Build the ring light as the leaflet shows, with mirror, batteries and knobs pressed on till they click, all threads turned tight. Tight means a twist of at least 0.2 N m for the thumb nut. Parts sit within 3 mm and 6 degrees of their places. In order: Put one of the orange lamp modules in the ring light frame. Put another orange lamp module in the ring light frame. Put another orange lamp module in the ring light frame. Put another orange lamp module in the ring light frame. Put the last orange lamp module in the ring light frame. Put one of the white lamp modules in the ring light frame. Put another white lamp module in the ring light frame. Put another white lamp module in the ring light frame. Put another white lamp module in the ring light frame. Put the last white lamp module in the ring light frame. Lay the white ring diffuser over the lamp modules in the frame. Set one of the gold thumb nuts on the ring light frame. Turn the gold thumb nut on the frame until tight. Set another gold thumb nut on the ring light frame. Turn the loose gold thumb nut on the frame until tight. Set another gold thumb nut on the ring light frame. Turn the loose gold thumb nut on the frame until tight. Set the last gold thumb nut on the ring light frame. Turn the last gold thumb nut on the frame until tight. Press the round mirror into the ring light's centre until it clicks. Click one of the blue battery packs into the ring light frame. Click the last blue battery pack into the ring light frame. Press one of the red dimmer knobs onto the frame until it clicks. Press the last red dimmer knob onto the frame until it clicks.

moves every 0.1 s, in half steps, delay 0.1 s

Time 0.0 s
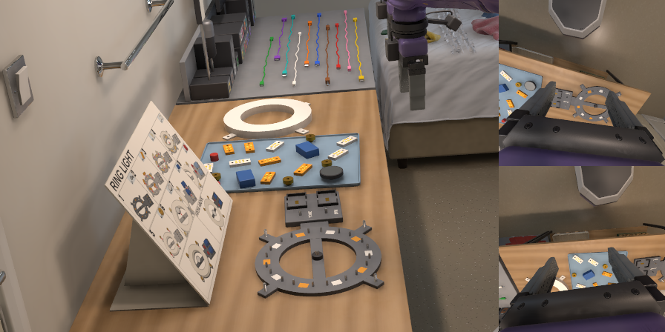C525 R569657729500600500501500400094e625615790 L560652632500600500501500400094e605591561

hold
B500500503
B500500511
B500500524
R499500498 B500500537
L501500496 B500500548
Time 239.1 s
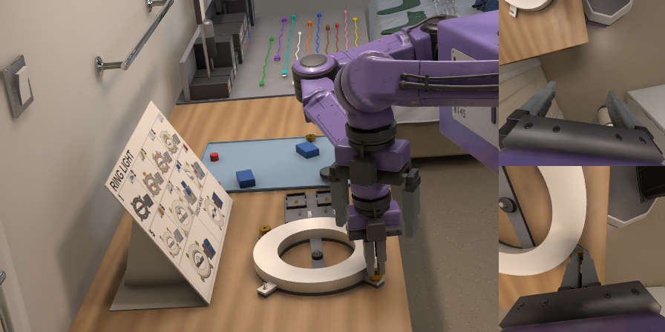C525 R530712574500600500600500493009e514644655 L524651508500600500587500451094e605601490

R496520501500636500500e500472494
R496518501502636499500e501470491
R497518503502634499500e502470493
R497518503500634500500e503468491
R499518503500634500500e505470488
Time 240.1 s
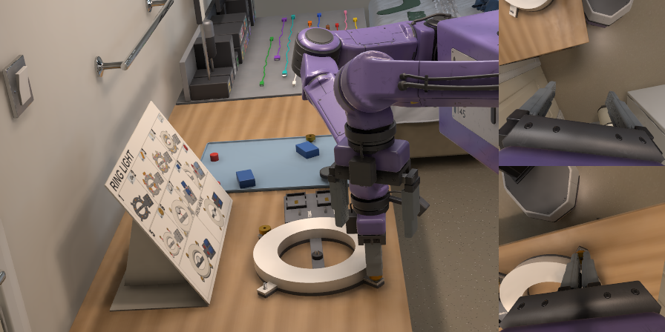C525 R530712574500600500484500401009e515629652 L524651508500600500587500451094e605601490

hold
R500508500
R500498500500494500500
R500496500500458500500e497512505
R501496502500416500500
R501498502500386500500e494536513
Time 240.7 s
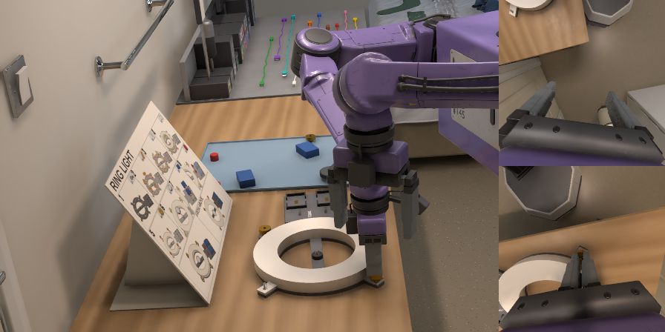C525 R530712574500600500496500400009e515629652 L523652508500600500587500451094e605602491

R501500502500374500500e494542513
R498502501500370500500
R498502501500368500500e497540509
R500502500500368500500e499544509
R502500499500368500500
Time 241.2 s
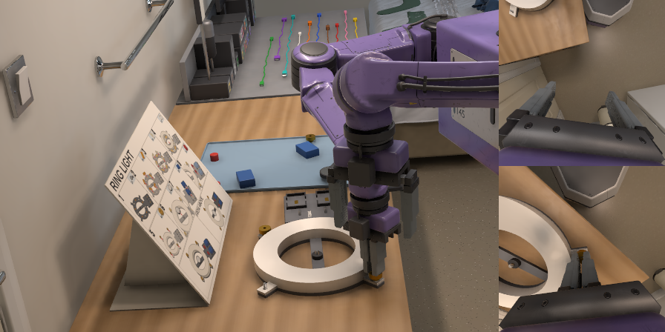C525 R530712574500600500578500437009e514637654 L523652508500600500587500451094e605601491

R500500500500368500500e501540508
R499500503500368500500
R500500500500368500500e503540503
R500500500500368500500
R500502500500368500500e505540503
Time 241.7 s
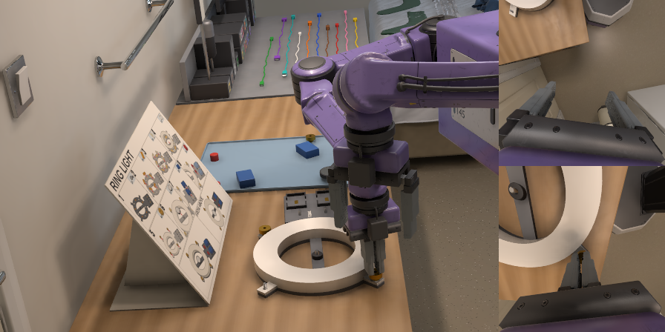C525 R530711574500600500596500530009e514645656 L523652508500600500587500451094e605601490

R500500500500368500500e506538504
R501502502500368500500
R501502502498370501500e507536502
R500502500498370501500e508536504
R500500500498368501500e509540503
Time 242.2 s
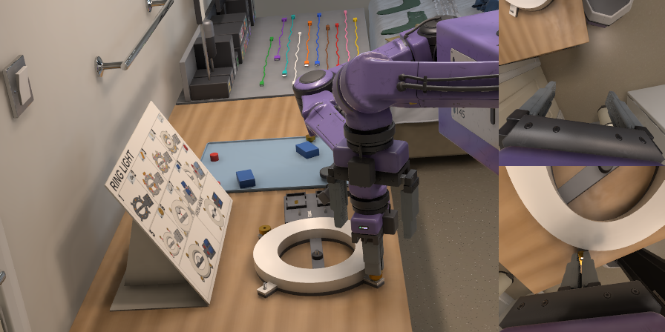C525 R530711574500600500529500596009e515652657 L523652508500600500587500451094e605601491

R500500500500368500500
R500500500500368500500e509530501
R500500500500368500500e510532499
R500500500500368500500
R501500502500368500500e513534500
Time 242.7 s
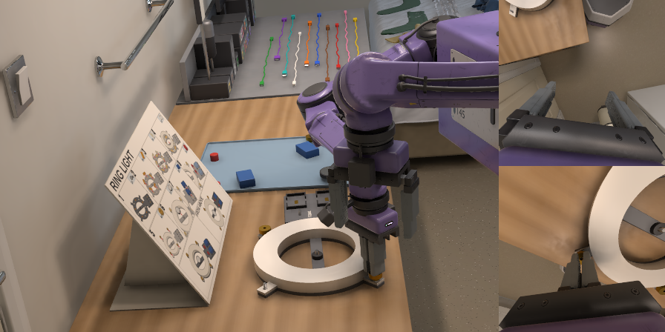C525 R530711574500600500437500578009e517660657 L523652508500600500587500451094e605601491

R501500502498368501500
R502500499498368501500e515534500
R500502500500376500500
R500508500500412500500e514528498
R500514500500460500500
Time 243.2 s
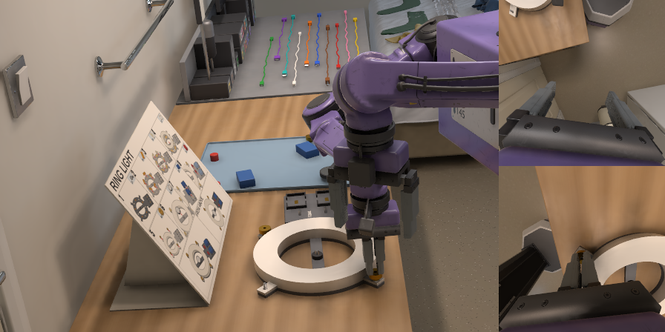C525 R530711574500600500400500494009e520666657 L523652508500600500587500451094e605601491

R500512500500528500500
R502512499500580500500e494490502
R500512500500616500500e490482503
R499514498500630500500e490482503
R501514497500634500500e492480501
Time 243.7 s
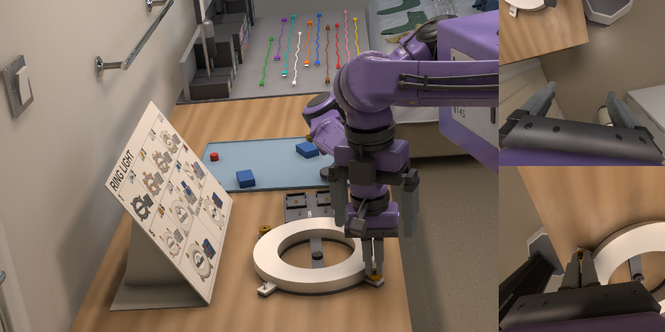C525 R530712575500600500404500527009e519666657 L523651509500600500587500451094e605601490

R499514498500634500500e492480501
R499516496500634500500e492478501
R497516497500634500500e492478501
R497516497500634500500e493480498
R497518499500634500500e493478498
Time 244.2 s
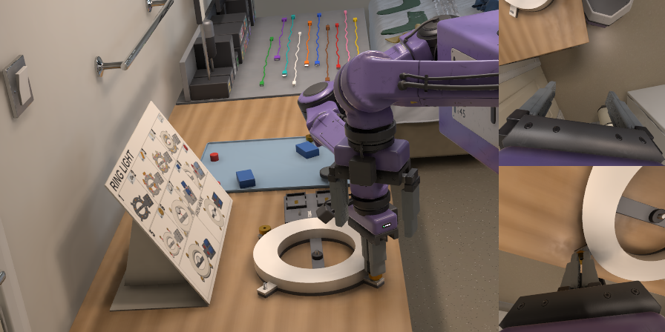C525 R530712574500600500467500594009e517660657 L524651509500600500587500451094e605601490

R497518499500634500500e494478500
R499516498500626500500e494478500
R499506498500592500500
R499494498
R499488498500520500500
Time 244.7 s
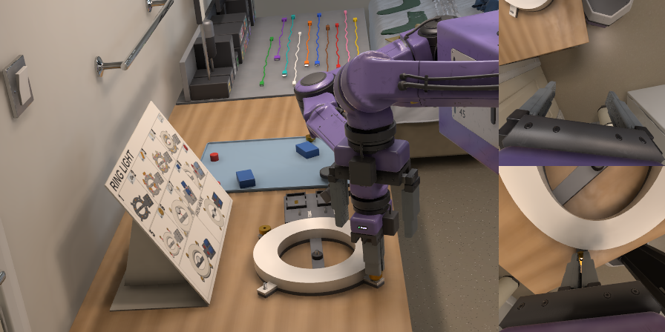C525 R530712574500600500548500588009e515654657 L524652508500600500587500451094e605602490

R499486498500506500530
R501488502
hold
hold
hold
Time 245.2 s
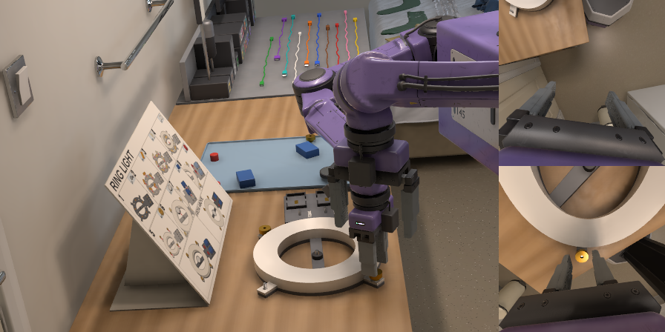C525 R530710574500600500552500585039e515652657 L523651508500600500587500451094e605601491

hold
hold
R502508499
R504514499
R504520499
R502520499
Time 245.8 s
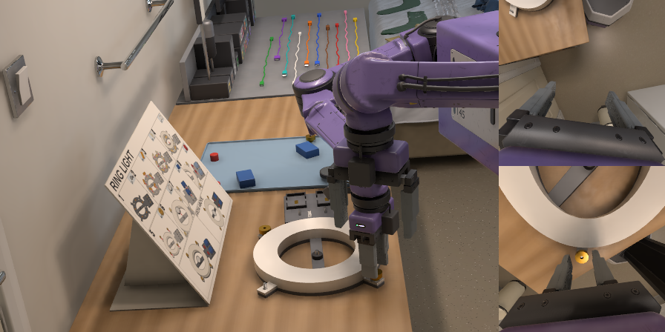C525 R530712574500600500552500585039e515652657 L523652508500600500587500451094e605602491

R500518500e504518501
R501512502
R500508500
R500502500
hold
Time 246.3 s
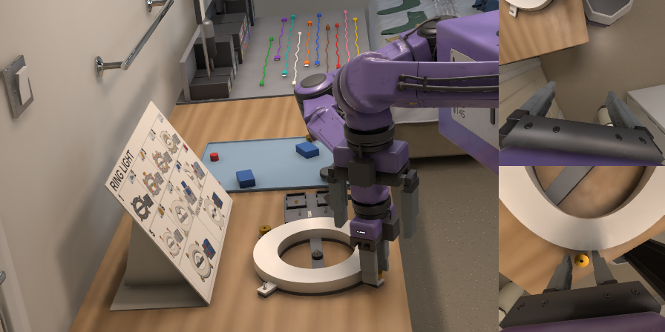C525 R530714574500600500552500585039e516655657 L523652508500600500587500451094e605601491

R502500499500500500473
hold
hold
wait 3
R500500500500512500500
R500500500500522500500
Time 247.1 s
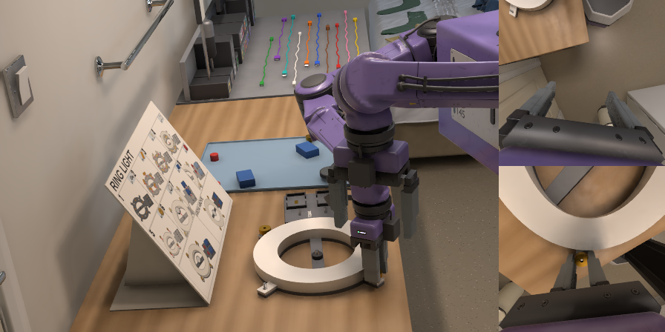C525 R530714574500600500552500585024e516655656 L523652508500600500587500451094e605601490

R500500500500532500500
R498500501500536500500
R498500501500530500500e499498503
R498500501500522500500
R500500500500516500500
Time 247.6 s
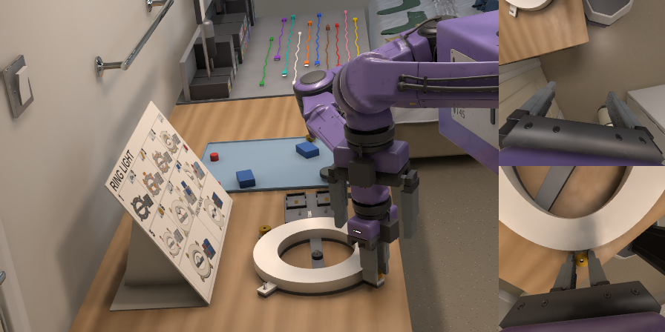C525 R530714574500600500568500574025e515653656 L523652508500600500587500451094e605601491

R500500500500512500500
R500500500500512500500
R500500500500514500500
R500500500500520500500
R500500500500526500500
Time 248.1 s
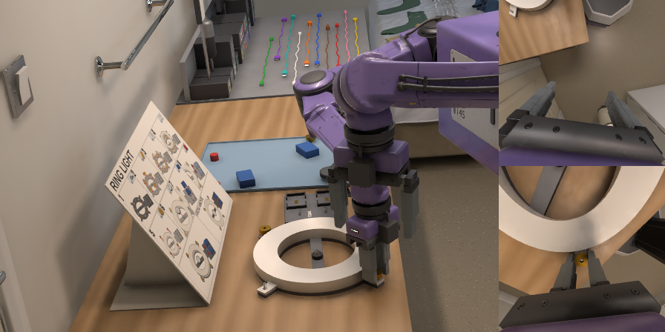C525 R530714574500600500574500567025e515653656 L523652508500600500587500451094e605602491

R500500500500532500500
R500500500500534500500e499494498
R500500500500534500500
R500500500500532500500
R500500500500532500500
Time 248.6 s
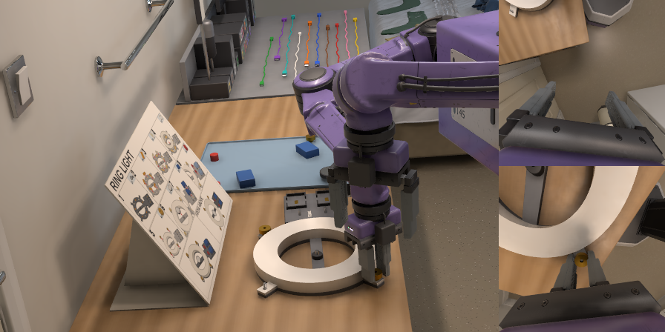C525 R530714574500600500588500548023e515651656 L523652508500600500587500451094e605601491

R500500500500530500500e499496503
R500500500500524500500
hold
R500500500500496500500
hold
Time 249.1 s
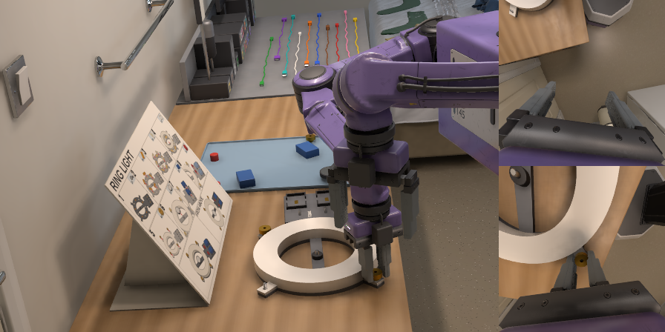C525 R530714574500600500594500534023e515650656 L523652508500600500587500451094e605602491

hold
hold
hold
R500500500500500500510
R501496502500500500508
R499478503
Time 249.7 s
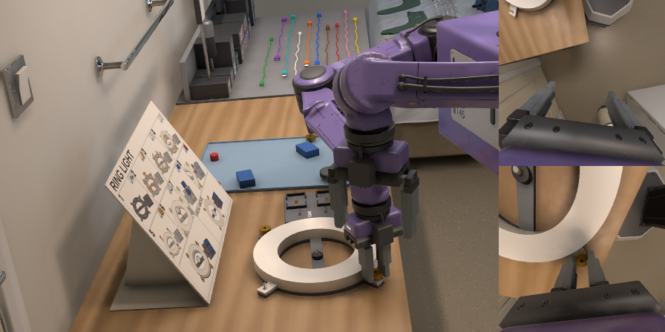C525 R530714574500600500593500537025e515650656 L523652508500600500587500451094e605601491

R497458509
R486456542e488474546
R475468578500502500500e486484580
R462486609500504500500e488494613
R458494623500506500511e496494623
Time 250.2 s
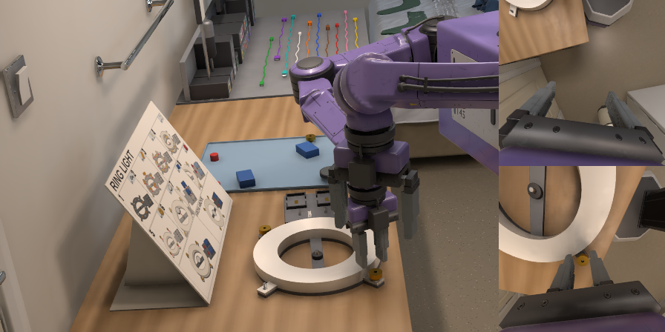C525 R528708579500600500593500537031e513646662 L523652508500600500587500451094e605601491

R458500629e505496633
R458500629502504499500e516496634
R458500629502504499500e526496634
R456500630502504499500e537498629
R456502630502504499500e547496626
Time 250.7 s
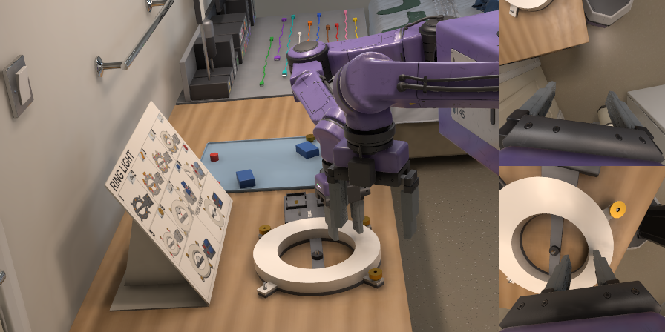C525 R519707606500600499594501534042e514645690 L523652508500600500587500451094e605601490

R458502629502504499500e556494621
R458502629502504499500e564494614
R458500629502504499500e570492606
R456500630502506499500e575492596
R456500630
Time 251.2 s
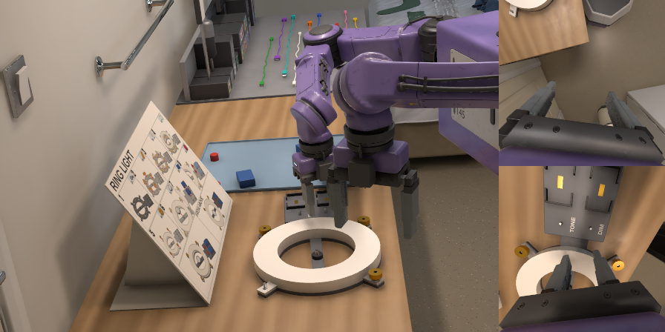C525 R510707633500600499595500531042e526644715 L523652508500600500587500451094e605602491

R458500629500504500500
R458502629500504500500
R458500629
R457500627502504499500
R457500627502506499500
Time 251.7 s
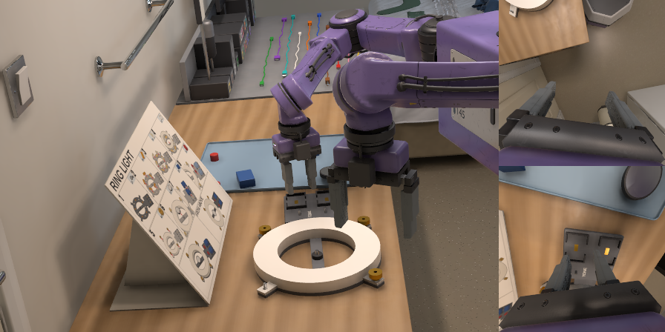C525 R500707661500600499596500528042e544641732 L523652508500600500587500451094e605602491

R460500629
R465500631501504502500
R473500631501504502500
R486500633
R499500633502506499500
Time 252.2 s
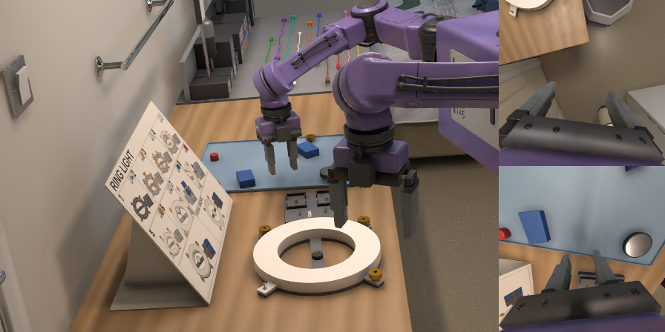C525 R492707688500600499597500525042e557639740 L523652508500600500587500451094e605602491

R513500632e570488522
R527500630502506499500e573482518 Le500500500
R541500628
R553500624501504502500
R558498620501504502500
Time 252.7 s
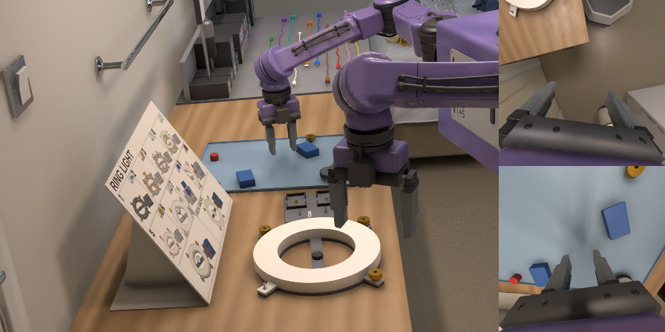C525 R496707719500600500598500522042e576635745 L523652508500600500587500451094e605602491

R563498616500504500500
R562500614502504499500
R560502607502504499500
R550508589500504500500
R538512566
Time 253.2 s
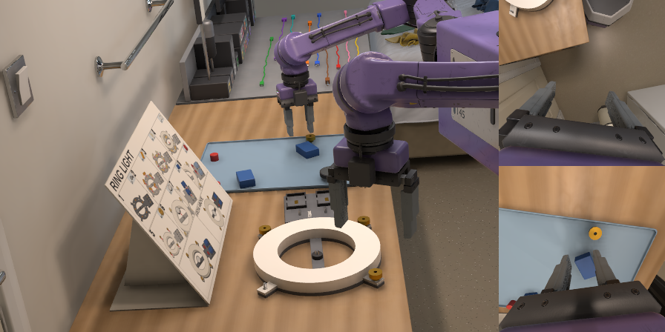C525 R508707741500600500598500519042e590633745 L523652508500600500587500451094e605602491

R521516539
R510516518
R501512504
R500508500
hold
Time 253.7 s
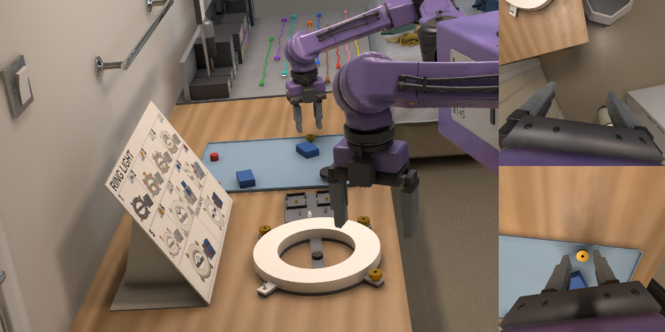C525 R512710750500600500598500518042e594634744 L523652508500600500587500451094e605602491

hold
hold
R501512496
R503522495
R503532495
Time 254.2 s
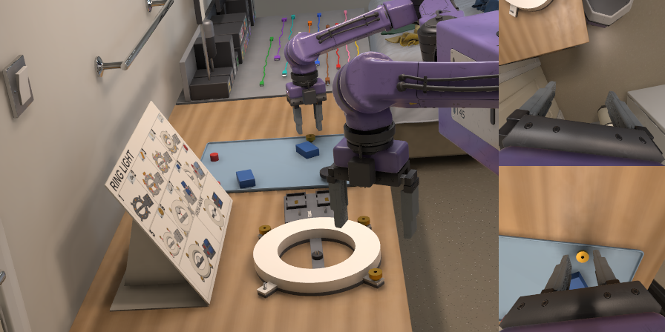C525 R512712750500600500598500518042e594634744 L523652508500600500587500451094e605602491

R501530497
R501522497
hold
hold
R500500500502500499475
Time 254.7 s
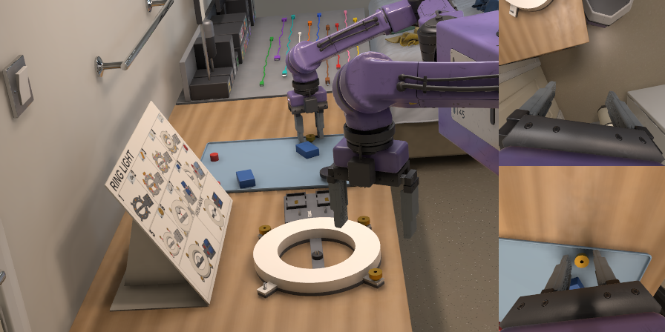C525 R513716749500600500598500518042e592634745 L523652508500600500587500451094e605602491

hold
hold
hold
R500496500
R500476500500502500493
R498454492498504501504
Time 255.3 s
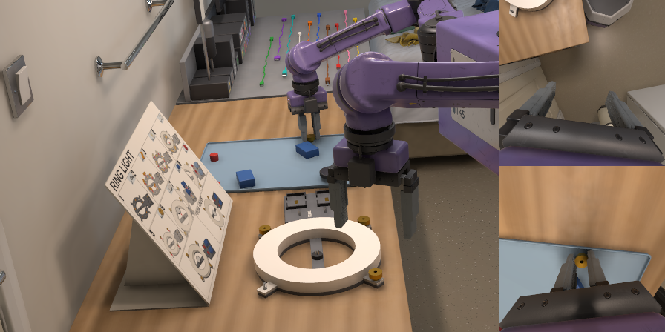C525 R513716749500600500598500518023e592634745 L523652508500600500587500451094e605602491

R492440463498506501500
R484442425500510500500
R478460394500512500500
R474478374499514498500
R472494366499514498500
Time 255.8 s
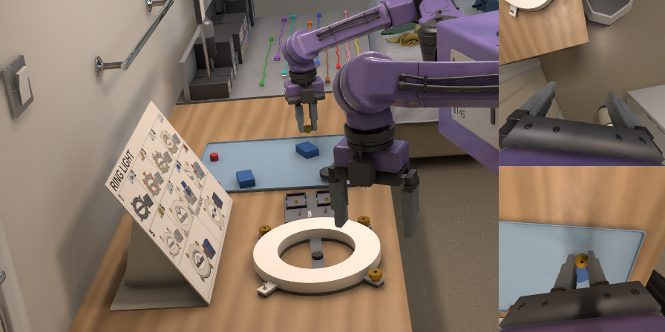C525 R511706739499600500599501513023e593633744 L523652508500600500587500451094e605602491

R471498364500514500500
R473500364500514500500
R473500364498516501500
R473500364498516501500
R472500366498514501500
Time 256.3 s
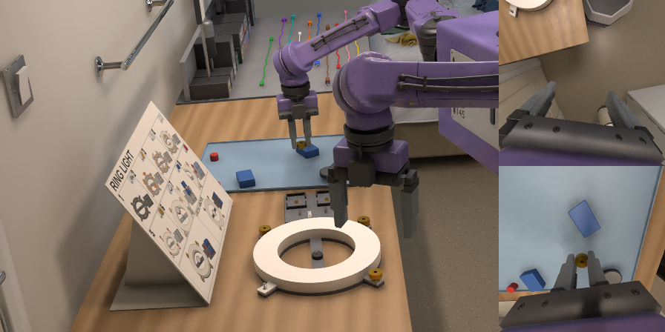C525 R504705708500600501600500501023e576635744 L523652508500600500587500451094e605602491

R474500366500514500500
R473500364500514500500
R473500364500516500500
R471498364498514501500
R471498364498514501500
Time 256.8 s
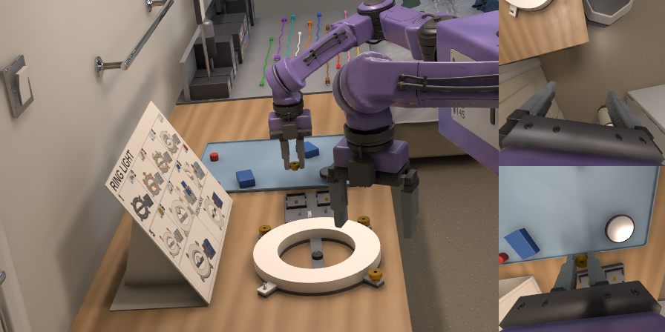C525 R499705682500600501600500491023e558639740 L523652508500600500587500451094e605602491

R473500364498514501500e394526433
R473500364498516501500e398524424
R473500364498516501500e403524414
R471498364500514500500
R471498364501514502500
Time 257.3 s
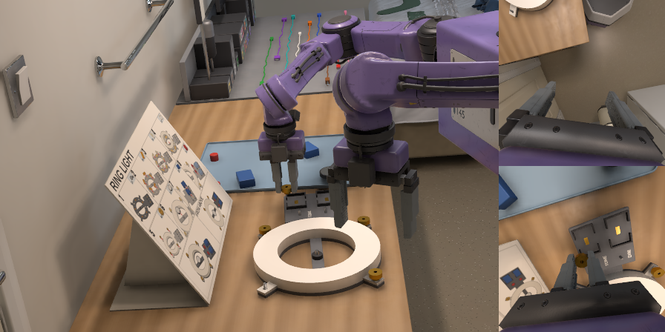C525 R493706653500600500598500480023e535644725 L523652508500600500587500451094e605602491

R471498364501514502500
R474500366499514503500e435510389
R474498366498514501500e444508384
R474500366498514501500e452506377
R471500364498516501500e461500372
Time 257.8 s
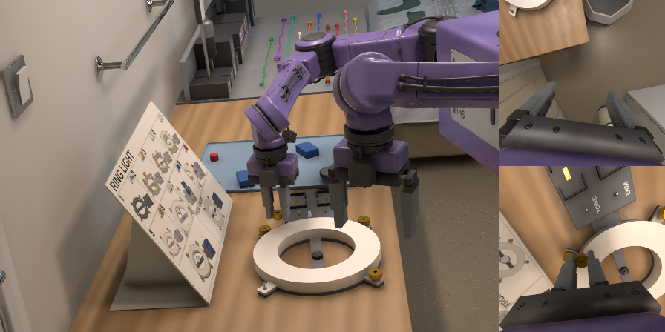C525 R487705624500600501595500470023e518646701 L523652508500600500587500451094e605602491

R471500364499516503500e473504370
R471500364499516503500e484504364
R472500366499514503500e493500361
R470500369498514501500e505496358
R471500377498512501500e517502358
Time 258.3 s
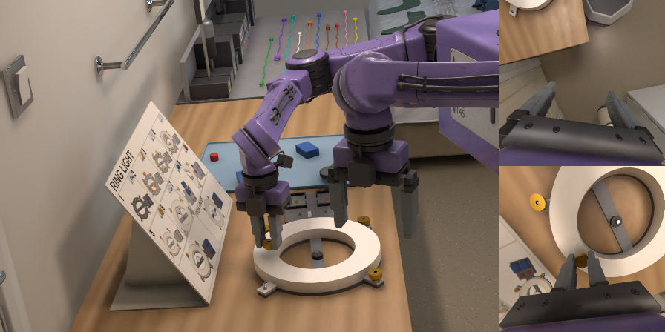C525 R482705594501600501591500460023e512646672 L523652508500600500587500451094e605601490

R475504397498512501500
R483510421499508503500
R488516458499506503500
R492516482
R495512497
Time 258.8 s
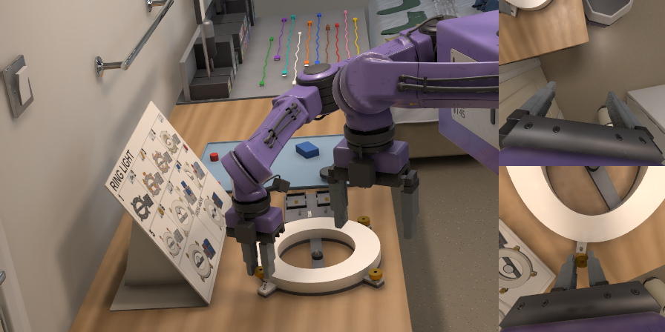C525 R478707573501600501588500453023e517646647 L523652508500600500587500451094e605601490

R497508503
R499504503
hold
hold
hold
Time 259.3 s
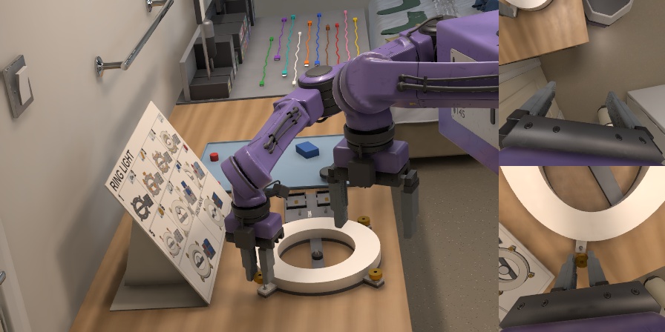C525 R477709573500600500588500452023e517647646 L523652508500600500587500451094e605601490

R501500504
R502500508
R506500511
R506500513
R508502512
R506504511
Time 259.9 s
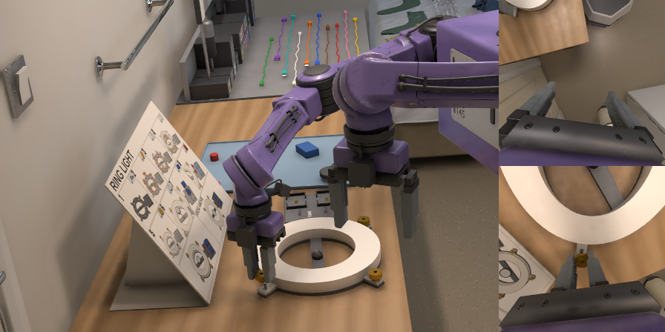C525 R478709575500600500588500452023e517647648 L523652508500600500587500451094e605601490

R504508507
R501510504
R501512502
R500512500
R500512500
